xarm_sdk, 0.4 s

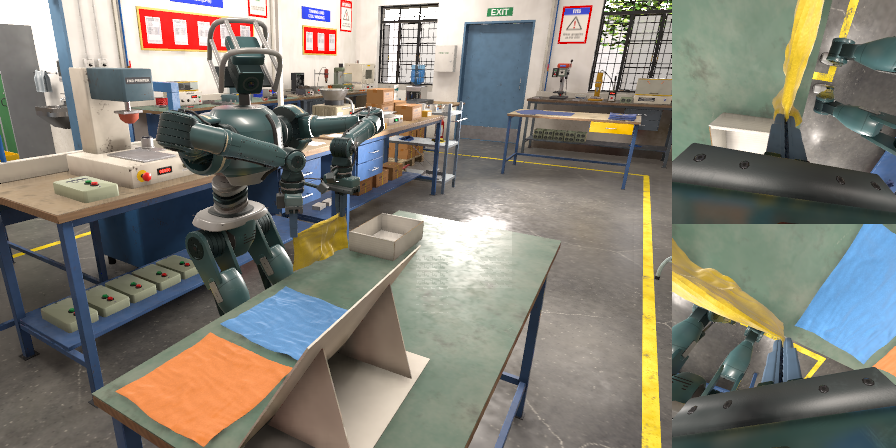R 380 -209 162, 0 0 -100, 65 -76 0, 2. L 400 15 164, -1 0 -100, -100 8 1, 2. Base. Camera 1121 -1183 621, -49 80 -33, 85 53 1
right.set_servo_cartesian([380.3, -209.5, 162.0, -180.0, -0.3, 40.5])
right.set_gripper_position(14)
left.set_servo_cartesian([399.9, 15.4, 164.1, 179.6, 0.0, -94.7])
left.set_gripper_position(16)
base.move(0.0, 0.0, 0.0)

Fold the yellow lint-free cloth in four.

right.set_servo_cartesian([324.4, -211.2, 138.1, -180.1, -0.3, 42.0])
right.set_gripper_position(22)
left.set_servo_cartesian([333.4, 16.2, 140.0, 180.1, 0.2, -90.1])
left.set_gripper_position(23)
